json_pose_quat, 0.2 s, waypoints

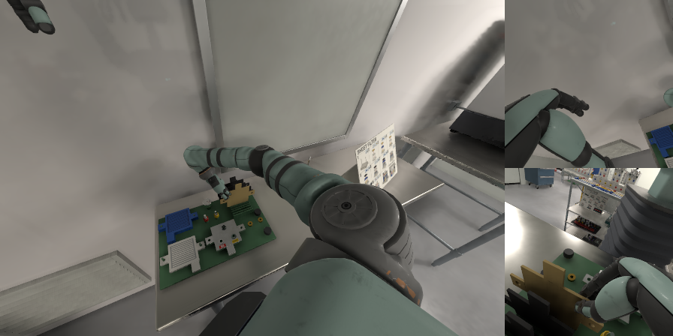R 450 -323 137, -6 -43 -90, -93 36 -11, 0, tips 12 32 104, 17 44 106, 3 45 105. L 424 -76 688, 0 0 -100, -100 0 0, 81, tips 13 10 103, 18 -89 104, 3 -90 105. Base. Head -46 41. Camera 54 -62 691, 52 -54 -66, -72 -70 0
{"right": {"position": [0.450, -0.323, 0.137], "rotation": [0.149, 0.540, -0.811, 0.168], "gripper": 0.000, "thumb": [0.012, 0.032, 0.104], "index": [0.017, 0.044, 0.106], "middle": [0.003, 0.045, 0.105]}, "left": {"position": [0.424, -0.076, 0.688], "rotation": [0.001, 0.707, -0.707, -0.001], "gripper": 0.081, "thumb": [0.013, 0.010, 0.103], "index": [0.018, -0.089, 0.104], "middle": [0.003, -0.090, 0.105]}, "base": [0.000, 0.000, 0.000], "head": [-0.798, 0.721]}

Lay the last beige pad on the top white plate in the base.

{"right": {"position": [0.428, -0.328, 0.168], "rotation": [0.162, 0.512, -0.814, 0.221], "thumb": [0.014, 0.046, 0.100], "index": [0.017, 0.034, 0.102], "middle": [0.004, 0.042, 0.103]}, "left": {"position": [0.423, -0.076, 0.688]}}
